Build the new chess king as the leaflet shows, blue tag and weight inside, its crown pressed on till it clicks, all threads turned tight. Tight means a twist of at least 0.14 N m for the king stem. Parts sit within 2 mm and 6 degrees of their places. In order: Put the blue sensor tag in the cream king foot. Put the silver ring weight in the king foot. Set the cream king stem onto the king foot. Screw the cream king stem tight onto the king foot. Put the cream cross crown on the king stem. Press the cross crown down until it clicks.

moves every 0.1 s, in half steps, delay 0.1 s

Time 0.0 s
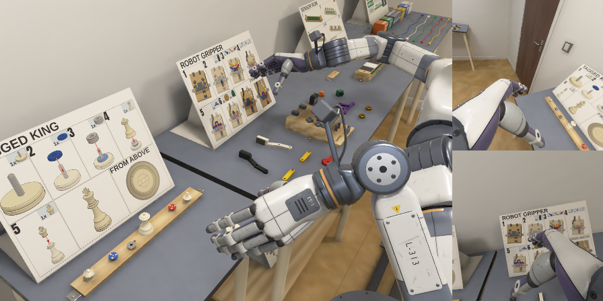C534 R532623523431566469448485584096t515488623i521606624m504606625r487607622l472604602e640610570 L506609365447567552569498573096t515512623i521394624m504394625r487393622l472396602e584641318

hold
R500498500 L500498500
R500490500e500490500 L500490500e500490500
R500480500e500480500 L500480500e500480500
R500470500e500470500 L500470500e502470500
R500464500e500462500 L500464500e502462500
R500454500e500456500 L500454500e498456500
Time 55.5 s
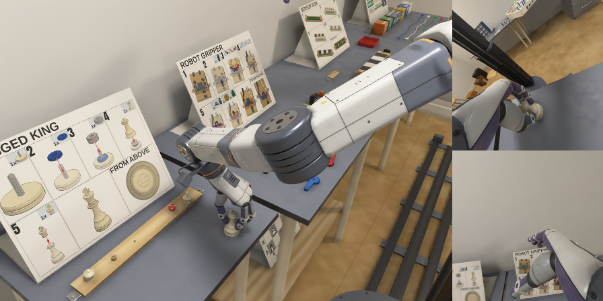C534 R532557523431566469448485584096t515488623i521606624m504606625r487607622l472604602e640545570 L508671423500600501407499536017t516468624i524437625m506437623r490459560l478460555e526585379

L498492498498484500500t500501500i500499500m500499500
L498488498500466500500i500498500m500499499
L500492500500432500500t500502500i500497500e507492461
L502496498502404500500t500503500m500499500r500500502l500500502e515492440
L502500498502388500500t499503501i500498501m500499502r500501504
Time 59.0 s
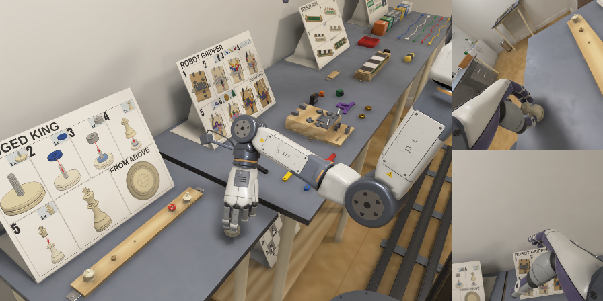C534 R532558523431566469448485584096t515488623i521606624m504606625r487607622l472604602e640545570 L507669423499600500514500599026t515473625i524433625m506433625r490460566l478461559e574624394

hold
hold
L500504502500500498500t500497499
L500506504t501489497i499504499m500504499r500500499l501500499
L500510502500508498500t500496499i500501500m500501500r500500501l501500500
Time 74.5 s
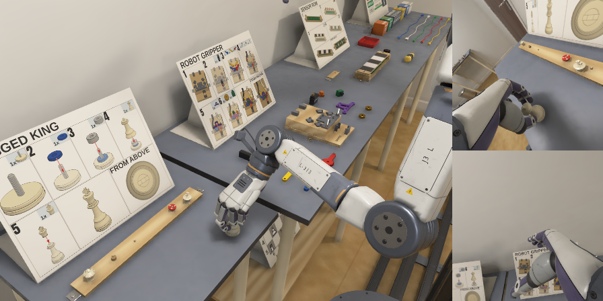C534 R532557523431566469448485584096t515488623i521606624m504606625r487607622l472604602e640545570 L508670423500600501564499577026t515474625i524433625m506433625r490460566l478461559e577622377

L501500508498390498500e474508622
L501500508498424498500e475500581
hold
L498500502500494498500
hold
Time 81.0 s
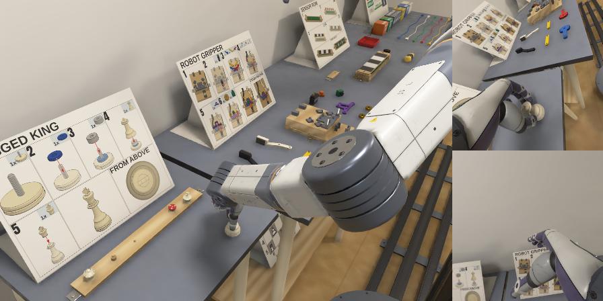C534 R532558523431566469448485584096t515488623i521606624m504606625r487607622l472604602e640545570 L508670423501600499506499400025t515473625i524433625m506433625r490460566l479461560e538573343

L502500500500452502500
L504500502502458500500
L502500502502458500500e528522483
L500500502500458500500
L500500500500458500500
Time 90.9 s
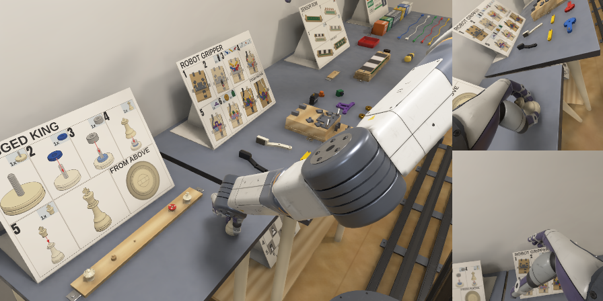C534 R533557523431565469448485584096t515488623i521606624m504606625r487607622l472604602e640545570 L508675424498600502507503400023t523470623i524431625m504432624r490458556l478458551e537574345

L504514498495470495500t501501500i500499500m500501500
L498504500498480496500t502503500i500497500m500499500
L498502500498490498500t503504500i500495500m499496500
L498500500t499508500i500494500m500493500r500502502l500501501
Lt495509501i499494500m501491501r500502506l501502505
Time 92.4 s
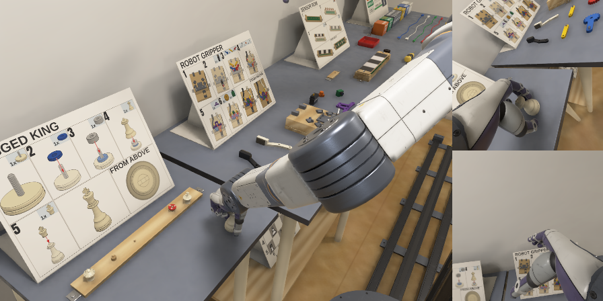C534 R532557523431566469448485584096t515488623i521606624m504606625r487607622l472604602e640545570 L508673425500600500524500403045t516482624i523424626m507419627r490460565l479461559e533569346

L501498506500476498500i500502500m499504499
L500500500500472500500i501500500m499506499
L500500498500472500500
L500500498500472500500
L498500500500464500500
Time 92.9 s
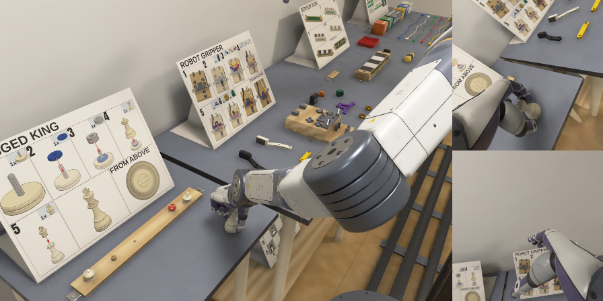C534 R532557522431566469448485584096t515488623i521606624m504606625r487607622l472604602e640545570 L508673426501600500544500410042t516482624i524425625m506424626r490460566l478461560e540575342

L500502502498444500500
L500502502498424500500
L500498500500414502500e557572503
L500498500500420502500
L498502500500450502500
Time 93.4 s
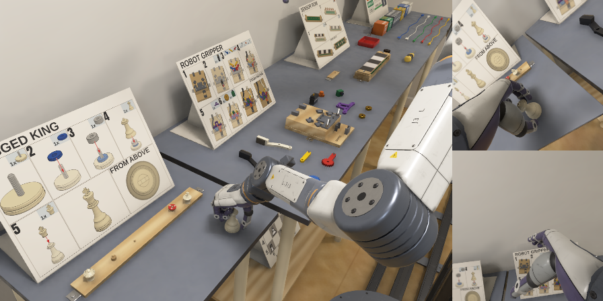C534 R532557523431566469448485584096t515488623i521606624m504606625r487607622l472604602e640545570 L508673426501600500587500451042t516482624i524425625m506425626r490460566l478461560e552589341

L498506502
L498508500
hold
hold
hold
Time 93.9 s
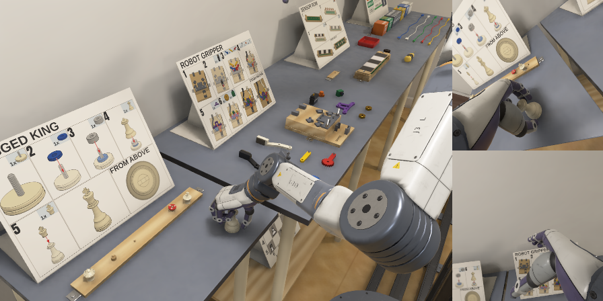C534 R532558523431566469448485584096t515488623i521606624m504606625r487607622l472604602e640545570 L508674426500600500591500459042t516482624i524425625m506425626r490460566l478461560e554592343

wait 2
L500500502t499498500i500502500m500503499
L502500504t499489500i500512500m500513499
Lt500489500
Li500508500m500507500
Lt501492498i499503499m500503499r500500499l500500499
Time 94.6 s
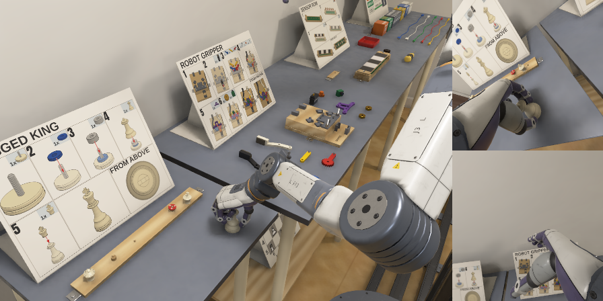C534 R532558523431566469448485584096t515488623i521606624m504606625r487607622l472604602e640545570 L508674427500600500591500458025t515474625i524435626m506434626r490460566l478461560e554592343

Lt502479493i498507497m500508496r500500497l501500497
Lt503469488i498513495m499514493
L500502498500502500500m499515493r500500497l501499497
L500508498500508500500t503471489i498515495m500518492r500500497l501500498
L502516496500514500500m500518492l500500498
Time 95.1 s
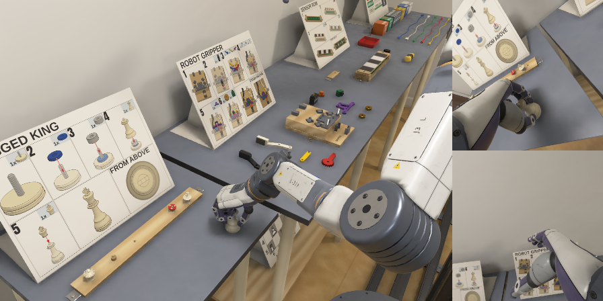C534 R532557523431566469448485584096t515488623i521606624m504606625r487607622l472604602e640545570 L508673427500600500591500458022t515471624i524435625m505433625r490460563l479460556e554592342

L505524495500520500500r500500497l500500498
L507530495500520498500
L509536493498522498500m500515494r500500497l500499498
L509542493498522496500
L511548493498522496500t501469488r499499498l500499498
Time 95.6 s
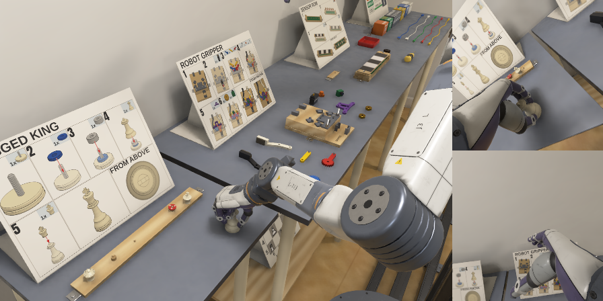C534 R533557522431565469448485584096t515488623i521606624m504606625r487607622l472604602e640545570 L508674426497600501582503444022t518472624i524435625m505434624r491460559l479460553e552589341

L513554490497524494500
L515556492497544494500
L515558492495564493500i498516495r500499499l500499499
L515558490495564493500
R486506504 L490506501500492500500
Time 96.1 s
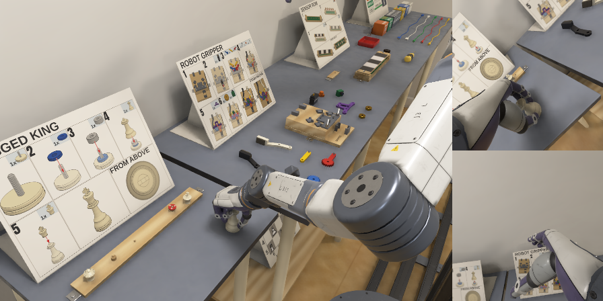C534 R534557522431565469448485584096t515488623i521606624m504606625r487607622l472604602e640545570 L509675427497600502558503418023t522471624i524433625m504434623r490459557l478459551e543580342

L486500500500468500500t497470488m502517495r500498499
hold
hold
hold
hold
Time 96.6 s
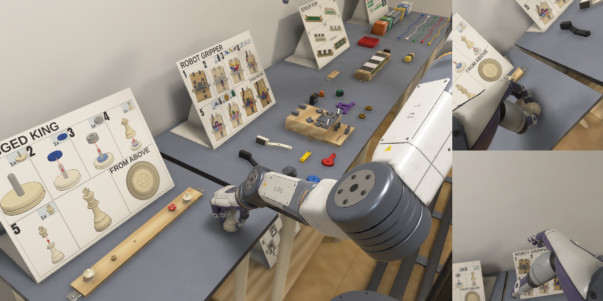C534 R532558523431566469448485584096t515488623i521606624m504606625r487607622l472604602e640545570 L507675427498600502565503424023t520472624i525434625m505433626r490457556l478458551e547584341

hold
L500504498500488500500t500472490i497515496m500516494
L500504498500480500500t500487497i499507499m500507498
L500504498500480500500t500501500i500499500m500499500
L500504500500488500500t500503500i500497500m500497500
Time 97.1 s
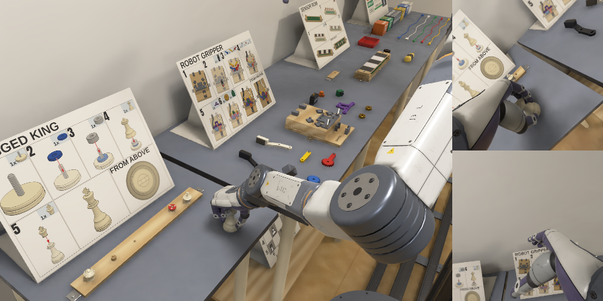C534 R532558523431566469448485584096t515488623i521606624m504606625r487607622l472604602e640545570 L507675427497600502571503430024t520472624i525433626m505433626r490457556l478458551e550586341

Lt500504500i500495500m500495500
Lt498509500i499491500m500491500r500501502l500501501
L500500500t496509500m501492499r500502506l501502505
Lt496505500i499497500m501496499r500501504l500501504
Lm501500500r500503504l501502504
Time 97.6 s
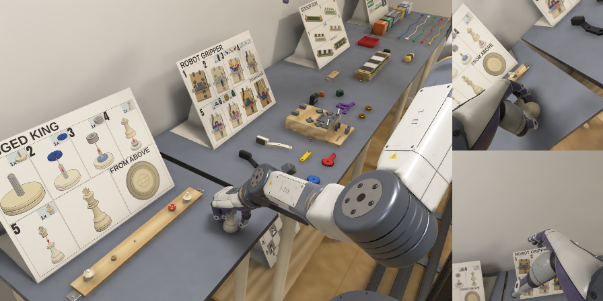C534 R532558523431566469448485584096t515488623i521606624m504606625r487607622l472604602e640545570 L507675427498600501574503433044t517482624i524424626m506423625r490458560l478460554e550587341

Lm500502500r500502504l501502503
Lt499499500l501501503
L500500500m500501500
Lr500500502l500500501
L500496500l500500501
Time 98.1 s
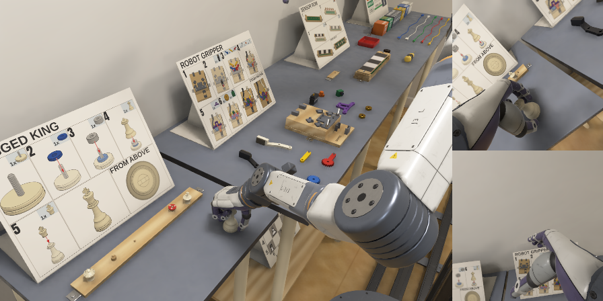C534 R532558523431566469448485584096t515488623i521606624m504606625r487607622l472604602e640545570 L507675427497600502574503433042t515482624i524425626m506425625r490460565l479461558e550587341

L498490500498500496500r500499501l500500501e486486502
L498486500497480494500r500499501e495498505
L498490500498448496500e520532512
L502498502500440498500e532548514
L502502500500462500500
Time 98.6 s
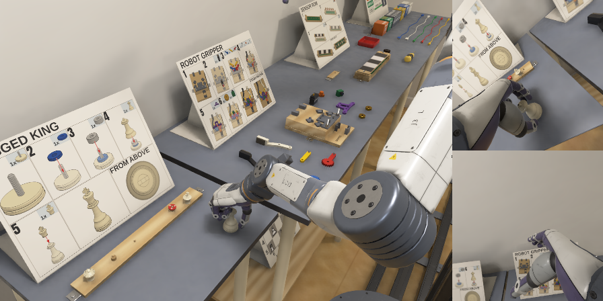C534 R532558523431566469448485584096t515488623i521606624m504606625r487607622l472604602e640545570 L507673427500600500589500454042t515482624i524425626m506425625r490460566l479461559e552591342

L500504500
L500506500
hold
hold
hold
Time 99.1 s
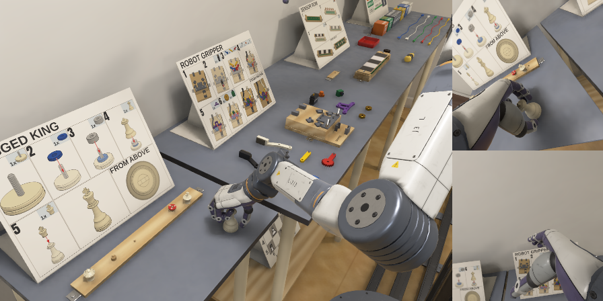C534 R532558523431566469448485584096t515488623i521606624m504606625r487607622l472604602e640545570 L507673427500600500591500459042t515482624i524425626m506425625r490460566l479461559e553592343

hold
Lt500489500i500513500m500512500
L500502500
Lt500489500i500507499m500511499
Lt500501500i500502499m500502499
Lt501489497i499507498m500505498r500500499l500499499
Lt502477492i498513496m500511495r500500497l500500498
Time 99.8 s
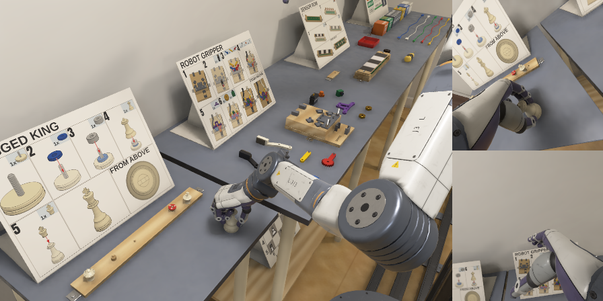C534 R532558523431566469448485584096t515488623i521606624m504606625r487607622l472604602e640545570 L507673427500600500591500459025t515475625i524435625m506434626r490460566l479461559e553592343

Lt504468488i497516495m499515494l501500497
L500502500500502500500m499516493r500500497l501499497
L502508500500508500500i498516494m499517492r500500497l501499497
L504516498500514500500i498516495r500500497
L505524495500520500500t503472489m500516493r500500497l500500498
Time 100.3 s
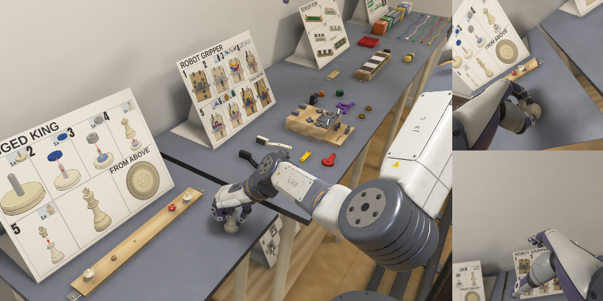C534 R532558523431566469448485584096t515488623i521606624m504606625r487607622l472604602e640545570 L507673427499600500590501456021t515472624i524437625m505435625r490460561l479460555e553591343

L505530495500520498500t502473490i498514496m500515494r500500497l500500498
L507536495498522498500t502474491i498515495m501514495l500500498
L509540495498522496500t501475491i498515495m501513495r500499498l500499498
L511546495498522496500
L513552492497524494500
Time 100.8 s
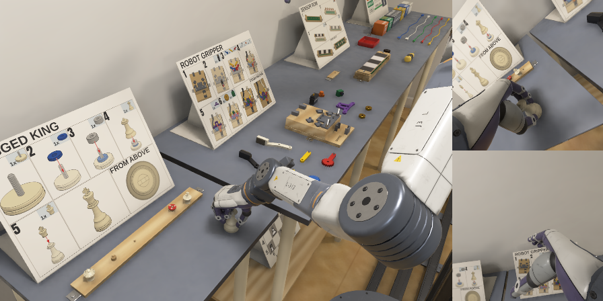C534 R533557522431565469448485584096t515488623i521606624m504606625r487607622l472604602e640545570 L507674427498600501581503441022t518473624i524436625m505436624r491459558l479459552e551588342

L515554492497544494500t500471490i498516495m500514496r499499499l500499499
L517554490495564495500t500469489m500514495
L515554488495562495500t499468488i497517494r499499499
L514554486495550495500m501515495r500499499
L511550487495542495500e459478529
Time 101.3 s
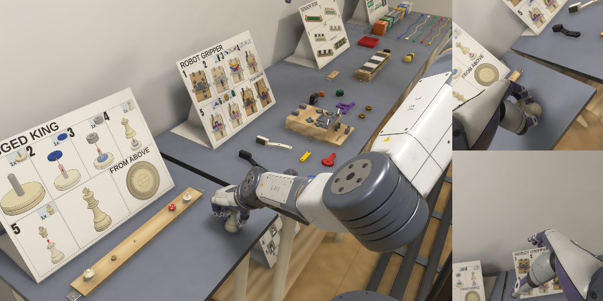C534 R533558523431565469448485584096t515488623i521606624m504606625r487607622l472604602e640545570 L508675427498600502551503414024t521474624i524435625m504435624r490458556l478458551e541578343

L513550486495540495500e454474538
L510550485494530497500
L508550483494516497500
hold
hold
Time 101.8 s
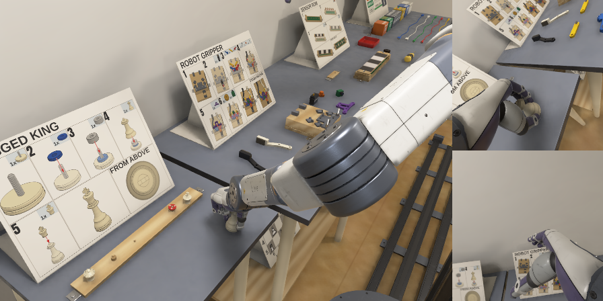C534 R534557523431565469448485584096t515488623i521606624m504606625r487607622l472604602e640545570 L508675427498600503531503405024t523474623i524434625m504436624r490457556l478458551e533571348

hold
L511542487493492495500t497477493i498514496m501511497
L507534491493480495500t499493499i499504499m500503499
L505526493496472496500t500501500i500499500m500499500
L502516496496474498500t501503500i500496500m500497500
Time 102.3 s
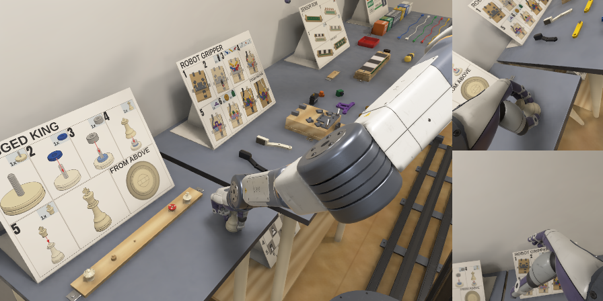C534 R533558523431566469448485584096t515488623i521606624m504606625r487607622l472604602e640545570 L508675428499600502539502408025t522475624i524434625m504435623r490457556l478458551e539577344

L498504498496480498500t501504500i500493500m500495501r500500501
L496498500498488498500t497507500i499490500m501490503r500502503l500501501
Lt494506501i499493500m501487504r500502506l501502505
L500498502t494502501i500497500m502488503r500501504l500502504
Lm502489503r500500503
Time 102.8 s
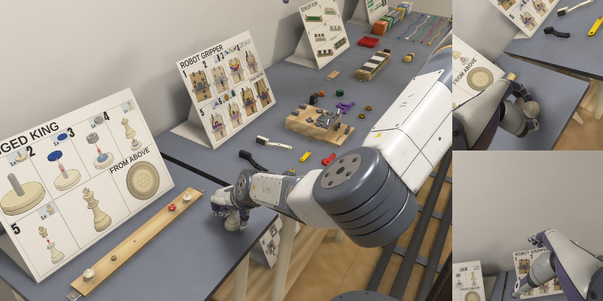C534 R532558523431566469448485584096t515488623i521606624m504606625r487607622l472604602e640545570 L508675427500600500550500413042t518483624i523424625m505428624r490459560l479460554e542579343

L500498500t498499500i500501500m503490503r500500502l501502503
Li500502500
Lr500500502
Lt499500500i499504500r500500502l500500501
Lm500492502r500500502
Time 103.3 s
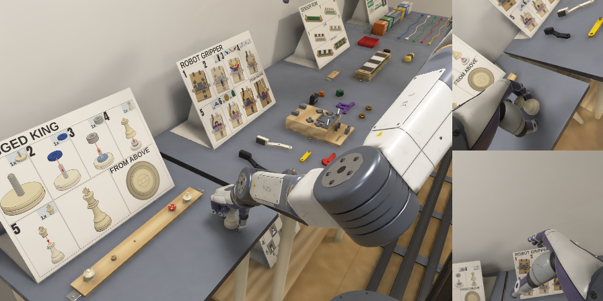C534 R532558523431566469448485584096t515488623i521606624m504606625r487607622l472604602e640545570 L508674427500600500550500413044t516482624i524422626m507424625r490460564l479462558e542579342

L498502504i499505499r500500502l500499501
L497496510
L496492517500490500500m500494502l500499501
L498492514498460500500i500499500m499505499
L503498506500428500500m499507499
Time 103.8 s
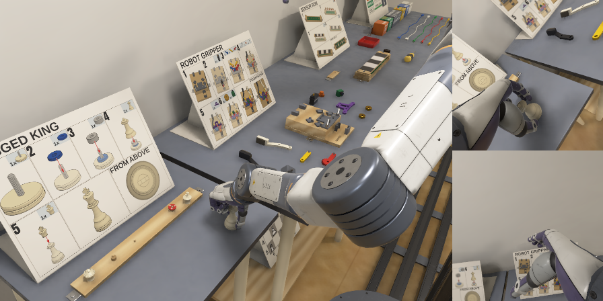C534 R532558523431566469448485584096t515488623i521606624m504606625r487607622l472604602e640545570 L508673430500600500558500418044t515482624i523427625m507419627r490460566l479461559e544582343

L502498500500410500500
L500498496500418502500m500503499
L498502498500450502500
L498508500i500499500
hold
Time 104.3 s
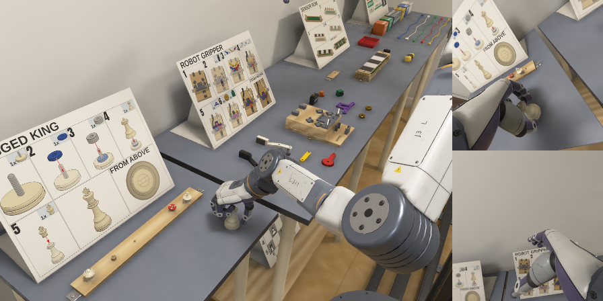C534 R532558523431566469448485584096t515488623i521606624m504606625r487607622l472604602e640545570 L508673430500600500591500458042t515482624i524425625m506425625r490460566l479461559e556596345

hold
L500502500
hold
hold
hold
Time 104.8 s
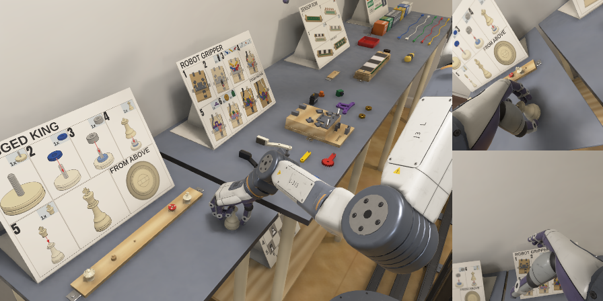C534 R532558523431566469448485584096t515488623i521606624m504606625r487607622l472604602e640545570 L508674430500600500591500458042t515482624i524425625m506425625r490460566l479461559e556596345

L502498496t500497500i500501500m500502500
L501498494t500488500i500511500m500512500
L501498494t500488500
Lt500490500i500511500m500507500
Lt500501499i500504500m500500499
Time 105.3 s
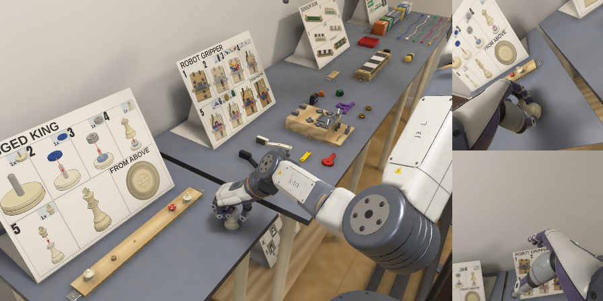C534 R532558523431566469448485584096t515488623i521606624m504606625r487607622l472604602e640545570 L508673429500600500591500458025t515474625i524434625m507433626r490460566l479461559e556596345

Lt501488497i499503499m499507498r500500499
Lt502476492i498508497m499512495r500500497l500500498
L502502500t502475492i499509497l501500497
L504508498500506500500t502476492i499510497m500513495r500500497
L504516496500514500500t502476492r500500497l501499497
